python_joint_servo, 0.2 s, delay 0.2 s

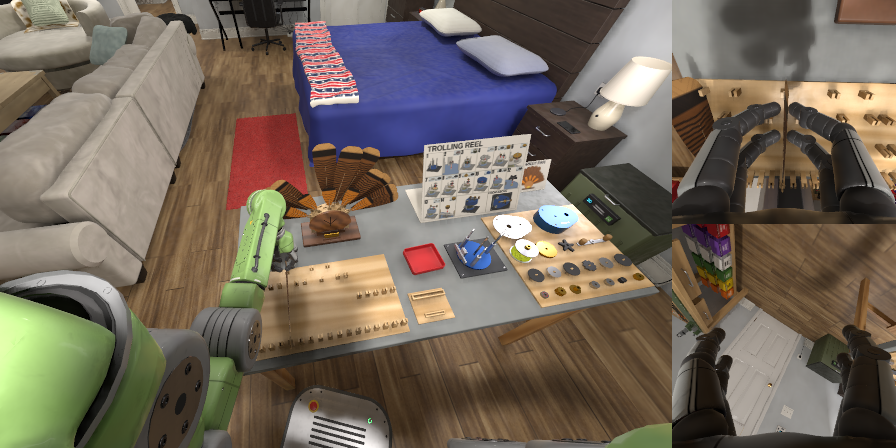R joints 80 -5 59 73 147 106 14, 180 -760 276, 11 -63 -77, 63 64 -44, 126, tips 18 -74 147, 18 74 147, -18 74 147, -18 -74 147. L joints 10 -24 88 30 43 -122 144, 461 261 89, -7 -3 -100, 37 -93 0, 7, tips 19 12 147, 18 -12 147, -18 -11 146, -18 11 147. Torso joints 819. Base. Head 12 52. Camera 106 14 803, 60 13 -79, 21 -98 0
right.servo_j([1.398, -0.082, 1.032, 1.271, 2.562, 1.844, 0.240])
right.gripper.move(0.126)
right.move_thumb(0.018, -0.074, 0.147)
right.move_index(0.018, 0.074, 0.147)
right.move_middle(-0.018, 0.074, 0.147)
right.move_ring(-0.018, -0.074, 0.147)
left.servo_j([0.177, -0.426, 1.537, 0.532, 0.749, -2.127, 2.509])
left.gripper.move(0.007)
left.move_thumb(0.019, 0.012, 0.147)
left.move_index(0.018, -0.012, 0.147)
left.move_middle(-0.018, -0.011, 0.146)
left.move_ring(-0.018, 0.011, 0.147)
torso.move(0.819)
base.move(0.000, 0.000, 0.000)
head.move(0.208, 0.906)

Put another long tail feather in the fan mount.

left.servo_j([0.172, -0.428, 1.514, 0.543, 0.728, -2.093, 2.494])
left.gripper.move(0.008)
left.move_middle(-0.018, -0.012, 0.146)
left.move_ring(-0.018, 0.012, 0.147)
head.move(0.207, 0.906)
